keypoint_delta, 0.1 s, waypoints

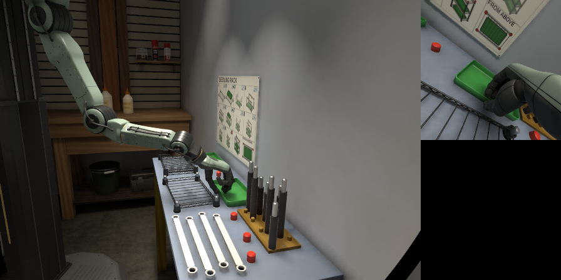R 47 447 1023, 15 99 4, 95 -16 26, 14, tips 20 40 149, 31 73 150, 8 73 150, -13 48 80. Base. Camera 476, 0 23 97, 100 -2 0

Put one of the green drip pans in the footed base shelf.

R500500500505499501495501499t500504500i500496500m500497500r500500500 B500500500
